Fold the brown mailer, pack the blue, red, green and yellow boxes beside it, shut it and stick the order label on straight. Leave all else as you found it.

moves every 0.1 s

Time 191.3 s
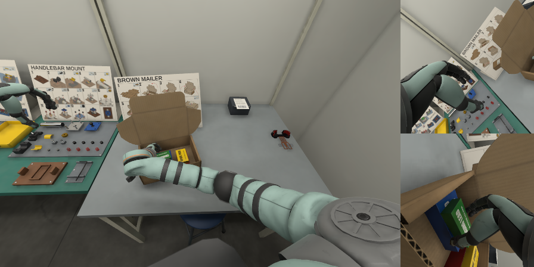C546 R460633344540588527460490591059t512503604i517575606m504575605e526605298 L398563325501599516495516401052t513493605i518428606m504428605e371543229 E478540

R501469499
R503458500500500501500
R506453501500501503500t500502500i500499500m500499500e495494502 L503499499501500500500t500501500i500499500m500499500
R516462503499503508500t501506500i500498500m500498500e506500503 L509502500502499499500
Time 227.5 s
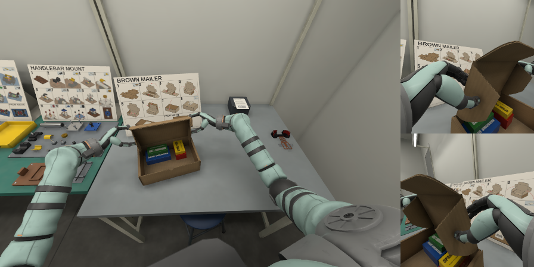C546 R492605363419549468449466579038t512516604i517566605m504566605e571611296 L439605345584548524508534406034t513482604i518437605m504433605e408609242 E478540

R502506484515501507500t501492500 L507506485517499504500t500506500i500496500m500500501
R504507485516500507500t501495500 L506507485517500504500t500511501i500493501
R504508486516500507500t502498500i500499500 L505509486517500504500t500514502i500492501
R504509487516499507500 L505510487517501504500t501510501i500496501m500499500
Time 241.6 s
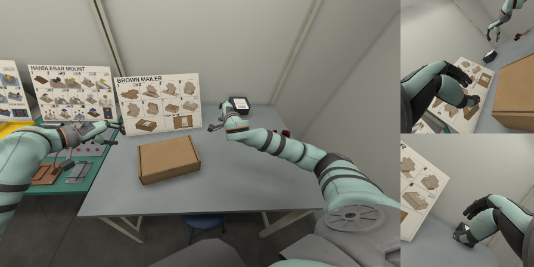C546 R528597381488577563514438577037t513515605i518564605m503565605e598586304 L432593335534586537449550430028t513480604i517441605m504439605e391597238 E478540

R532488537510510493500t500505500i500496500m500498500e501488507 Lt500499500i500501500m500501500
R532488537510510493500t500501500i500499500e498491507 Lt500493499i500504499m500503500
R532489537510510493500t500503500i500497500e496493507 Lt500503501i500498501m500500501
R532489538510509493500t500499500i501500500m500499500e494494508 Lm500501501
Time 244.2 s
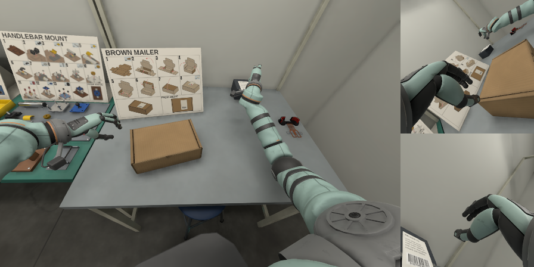C550 R569582416531547582517412544031t513518605i518561605m503561605e575601301 L436590326533587537449550430026t513480605i517441606m504441605e381582229 E478540

hold
hold
hold
R499515499t500501500i500499500
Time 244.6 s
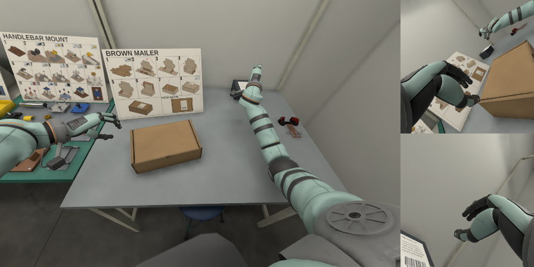C550 R569582416532547583517412543031t513518605i518561605m503561605e574602301 L436590327533586538449550430026t513480605i517441606m504441605e381582230 E478540

R499530498t500502500i500498500m500498500
R499541497t500504500m500499500
R499547497t500502500i500498500m500499500
R501544500t500502500
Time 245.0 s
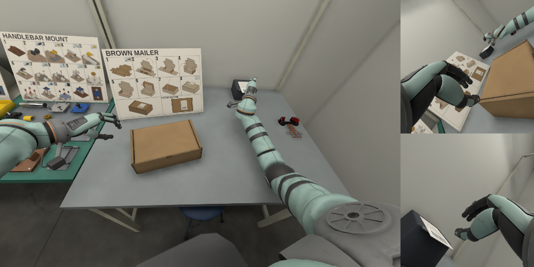C550 R569599416532547583517411543026t513521605i518558605m503560605e571606297 L436590327534586537449550430026t513480605i517441606m504441605e381582230 E478540

R503534505t500505499i500496499m500498500
R505519512499500500500t500502500i500498500m500496500
R507506517t500503500i500498500m500499500
R508500518t500500501m500499500
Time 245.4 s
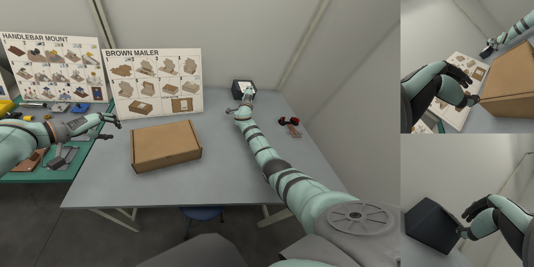C550 R571610421532547582517412544021t513524604i518556605m504557605e569603302 L436591327534586537449550430026t513480605i517441606m504441605e381582230 E478540

R507499516t500501500
R505498509t500505499i500497500m500497500
Rt500501499i500501500m500499500
Rt500504499i500498500
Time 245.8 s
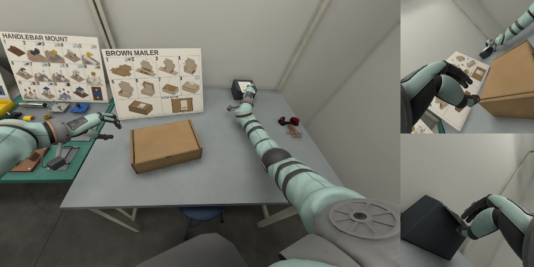C550 R573610426532547582517412544016t513527604i518554605m504556605e568597307 L436591327534586537449550430026t513480605i517441606m504441605e381582229 E478540

Rt500501500i500498500m500498500
Rt500502501i500496500m500496500
Rt500502501i500496500m500495500
Rt500503500i500496500m500495500
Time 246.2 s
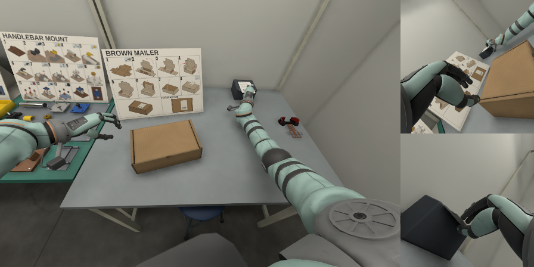C550 R573610426532547582517412544011t513528605i518551605m504553605e568597307 L436591327534586537449550430026t513480605i517441606m504441605e381582230 E478540

Rt500505500i500496500m500495500
Ri500495500m500495500
Rt500504500i500495500m500495500
Rt500505500i500497500m500495500
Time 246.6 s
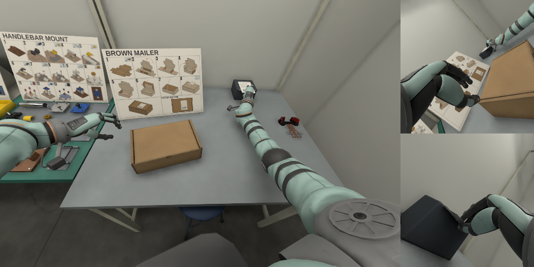C550 R573610426532547582517412544002t513532605i518547606m504547605e568597307 L436591327534586537449550430026t513480605i517441606m504441605e381582230 E478540

Rt500502499m500500499
Rt500506498i499496498m500499499
Rt501509496i499493497m500497498
Rt501509496i499492496m500496498
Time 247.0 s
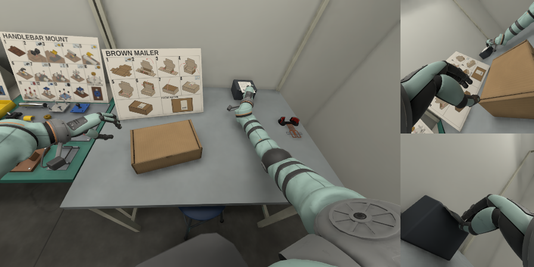C550 R573610426532547582517412544000t513535604i518546606m503547605e568597307 L436591327534586537449550430026t513480605i517441606m504441605e381582230 E478540

Rt501508497
hold
hold
hold
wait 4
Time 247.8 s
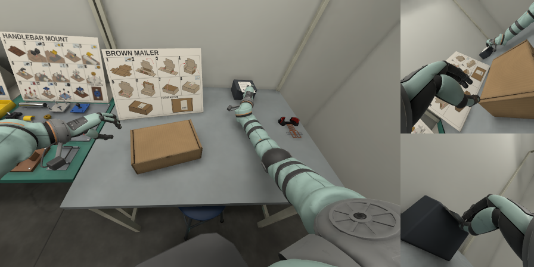C550 R573610426532547582517412544000t513535604i517546605m503547605e568597307 L436591327534586537449550430026t513480605i517441606m504441605e381582230 E478540

R500490496
R500481494
R500476492
R499474491
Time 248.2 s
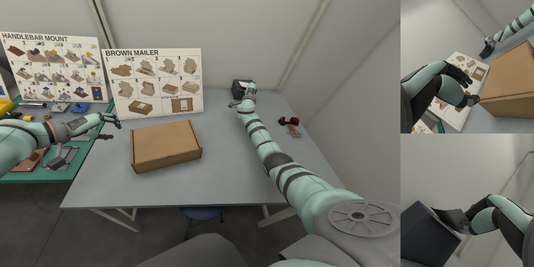C550 R573604424532547582517412544000t513536604i517544604m503546605e569600304 L436591327534586537449550430026t513480605i517441606m504441605e381582229 E478540

R497472492
R496469493
R495466493e504499500
R494464492
